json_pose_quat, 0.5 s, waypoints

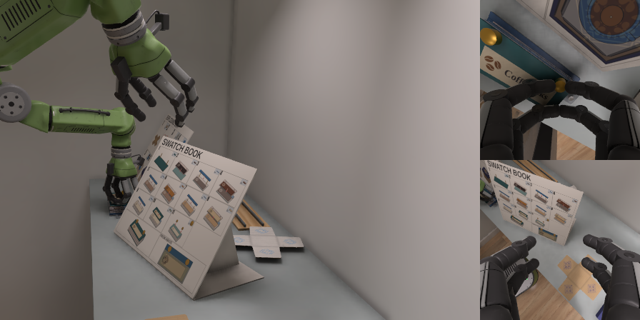R 553 -200 400, 33 52 -79, 84 -54 0, 63, tips 18 -40 147, 18 40 147, -18 40 147, -18 -40 147. L 391 380 33, 0 0 -100, 75 -66 0, 10, tips 18 13 130, 18 -13 130, -18 -6 129, -18 6 129. Base. Camera 604 -985 496, 10 97 -22, 99 -9 6
{"right": {"position": [0.553, -0.200, 0.400], "rotation": [0.156, -0.830, -0.454, -0.282], "gripper": 0.063, "thumb": [0.018, -0.040, 0.147], "index": [0.018, 0.040, 0.147], "middle": [-0.018, 0.040, 0.147], "ring": [-0.018, -0.040, 0.147]}, "left": {"position": [0.391, 0.380, 0.033], "rotation": [0.000, 0.910, 0.414, 0.003], "gripper": 0.010, "thumb": [0.018, 0.013, 0.130], "index": [0.018, -0.013, 0.130], "middle": [-0.018, -0.006, 0.129], "ring": [-0.018, 0.006, 0.129]}, "base": [0.000, 0.000, 0.000]}

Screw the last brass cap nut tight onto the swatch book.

{"right": {"gripper": 0.064, "middle": [-0.018, 0.039, 0.146], "ring": [-0.018, -0.039, 0.147]}, "left": {"position": [0.385, 0.394, 0.032], "rotation": [0.000, 0.999, -0.041, 0.001], "gripper": 0.000, "thumb": [0.018, 0.008, 0.127], "index": [0.018, -0.003, 0.126], "middle": [-0.018, 0.002, 0.125], "ring": [-0.018, -0.002, 0.125]}}
